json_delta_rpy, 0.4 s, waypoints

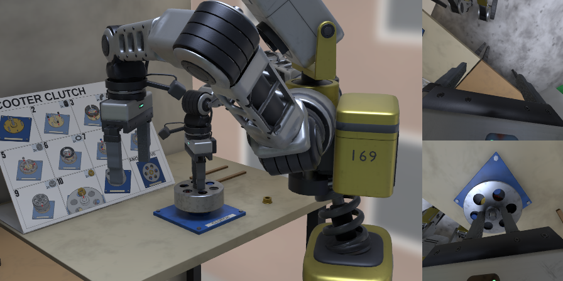R 344 -229 94, 0 0 -100, 51 -86 0, 37. L 319 248 296, 0 0 -100, 0 100 0, 110. Base. Camera -76 1138 618, 26 -92 -28, -96 -27 -1

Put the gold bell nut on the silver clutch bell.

{"right": {"position": {"x": -15.0, "y": -12.4, "z": 31.4}, "rotation": {"roll": -0.9, "pitch": 1.2, "yaw": -5.6}}, "left": {"position": {"x": 0.0, "y": 0.0, "z": 0.1}}, "base": {"forward": -0.2, "left": 0.0, "turn_left": 0.0}}
